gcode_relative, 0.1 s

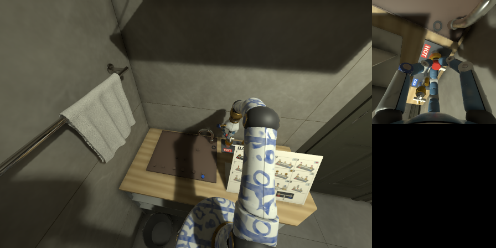R 630 -12 151, 3 3 -100, 99 -14 2, 13, tips 0 -11 146, 17 10 146, -11 6 146. Base. Camera 20 165 833, 70 13 -71, 18 -98 0

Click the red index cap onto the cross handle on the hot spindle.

G91 G1 X5.0 Y-8.9 Z0.9 A0.0 B0.0 C0.0 S0.0
